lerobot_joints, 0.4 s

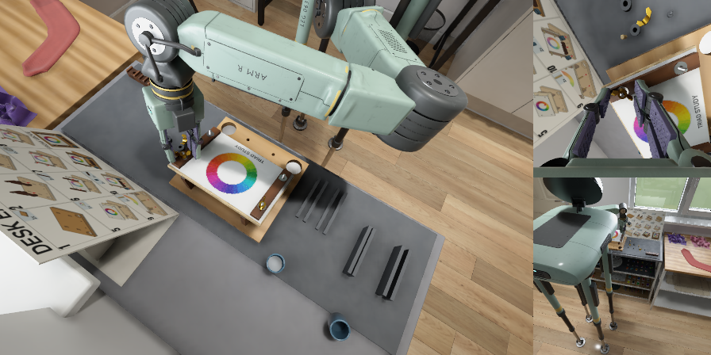R joints -46 103 76 116 87 93 42, 694 -100 915, 26 2 -97, -89 40 -23, 37. Torso joints 592. Base. Camera 807 169 1375, -34 -18 -92, -57 82 5
{"j1.pos": -45.8, "j2.pos": 102.6, "j3.pos": 75.5, "j4.pos": 116.1, "j5.pos": 86.8, "j6.pos": 93.4, "j7.pos": 41.5, "grip.pos": 31, "t1.pos": 592.4, "forward.pos": 0.0, "left.pos": 0.0, "turn_left.pos": 0.0}

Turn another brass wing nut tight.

{"j1.pos": -46.1, "j2.pos": 103.5, "j3.pos": 76.1, "j4.pos": 116.3, "j5.pos": 86.4, "j6.pos": 92.3, "j7.pos": 8.5, "grip.pos": 31, "t1.pos": 592.4, "forward.pos": 0.0, "left.pos": 0.0, "turn_left.pos": 0.0}
